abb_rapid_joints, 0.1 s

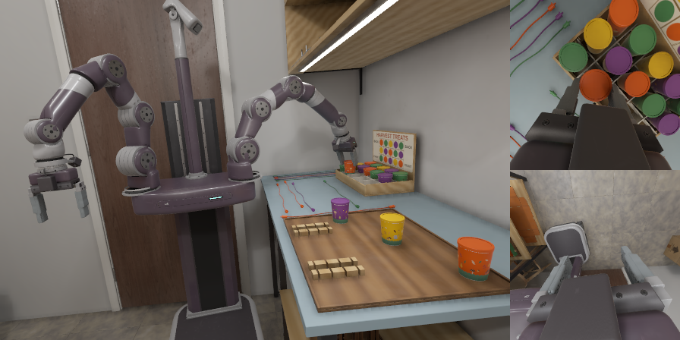R joints 35 -11 29 119 0 43 -35, 273 -340 129, 0 0 -100, 0 -100 0, 94. L joints 105 26 26 76 -14 30 28, -101 703 102, -21 34 -91, 85 53 0, 54. Torso joints 607. Base. Camera 1031 80 347, -97 15 -20, 17 98 -8
T_ROB_R: MoveAbsJ [35.4,-11.1,29.2,118.6,0.0,43.4,-35.4], vmax, fine, tool0;
T_ROB_R: g_MoveTo 94.0;
T_ROB_L: MoveAbsJ [104.5,25.8,25.9,75.7,-13.9,30.4,28.3], vmax, fine, tool0;
T_ROB_L: g_MoveTo 54.2;
Set_torso [606.6];
Set_base [0.0,0.0,0.0];

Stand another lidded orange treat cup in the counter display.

T_ROB_L: MoveAbsJ [104.6,27.7,27.2,75.2,-14.8,27.8,29.6], vmax, fine, tool0;
T_ROB_L: g_MoveTo 52.4;
